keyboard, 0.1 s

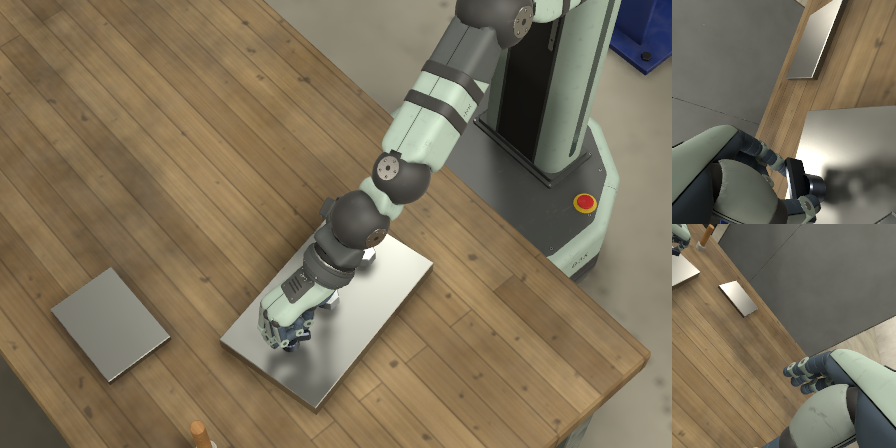R -136 1050 1079, 0 100 0, -76 0 -65, 81, tips 13 -10 103, 18 89 104, 3 90 105, -11 90 102. L -99 1299 611, 0 97 -24, 90 10 42, 15, tips 17 -20 105, 12 -61 105, 6 -36 60, -8 -34 54. Camera 1353, -3 86 51, 100 3 0

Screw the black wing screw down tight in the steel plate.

L> e2 middle -1 0 1
